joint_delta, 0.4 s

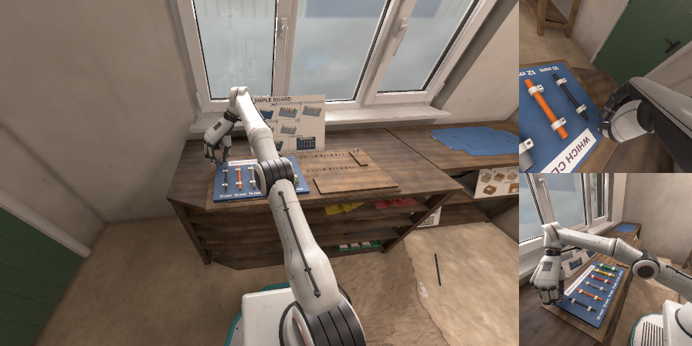R joints -11 59 24 -10 130 -143, 702 247 66, 0 -1 -100, -40 92 -1, 9, tips 19 54 177, 30 84 178, 5 84 177, -14 57 94, -31 56 84. Torso joints 284. Base. Head -7 42. Camera 26 147 578, 74 -9 -67, -12 -99 0

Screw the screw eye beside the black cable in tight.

R500493514506490504491t504519494i501500500m501491496r500500500l500500500 B500500500 E500500
